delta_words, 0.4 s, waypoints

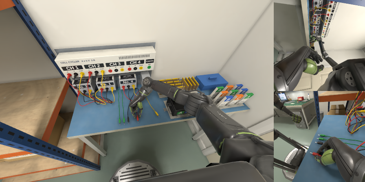R 2 596 313, 15 76 -63, -99 8 -14, 0, tips 17 36 124, 16 57 126, 7 44 66, -10 41 58, -21 39 53. L -217 563 -60, 75 -66 5, -7 -15 -99, 10, tips 15 -34 125, 21 -59 126, 4 -59 126, -13 -60 122, -28 -62 109. Base. Head -9 49. Camera 610, 0 75 66, 100 0 0

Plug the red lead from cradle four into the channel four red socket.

R left 1 up 25 away 3 cw 6t501515495i502486495m500501497r500501498l500501499 L away 1 close 1t500499500i500499500m500500500r500500500l500500500 B500501500
